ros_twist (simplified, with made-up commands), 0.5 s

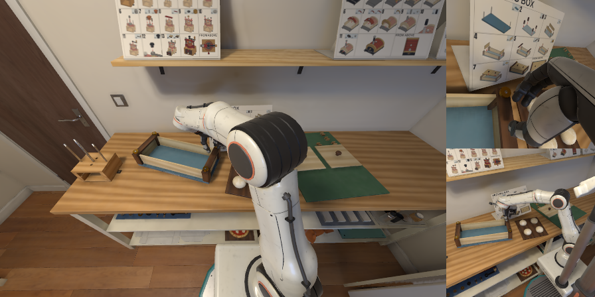R 626 215 1043, 1 0 -100, 64 -76 1, 38, tips 18 37 176, 34 95 178, 9 97 178, -14 61 83, -31 57 77. Base. Head 0 44. Camera 24 158 1615, 72 0 -70, 0 -100 0

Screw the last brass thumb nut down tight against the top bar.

twist: {linear: {x: -0.200, y: 0.061, z: 0.000}, angular: {x: 0.00, y: -0.01, z: -0.22}}
gripper: {position: 0.043}
thumb: {thumb_x: 0.002, thumb_y: 0.000, thumb_z: 0.000}
index: {index_x: -0.002, index_y: 0.001, index_z: 0.001}
middle: {middle_x: 0.000, middle_y: 0.000, middle_z: 0.000}
ring: {ring_x: 0.000, ring_y: -0.008, ring_z: 0.014}
little: {little_x: 0.001, little_y: -0.004, little_z: 0.009}
cmd_vel: {linear: {x: 0.000, y: 0.000}, angular: {z: 0.000}}
head: {pan: 0.00, tilt: 0.00}
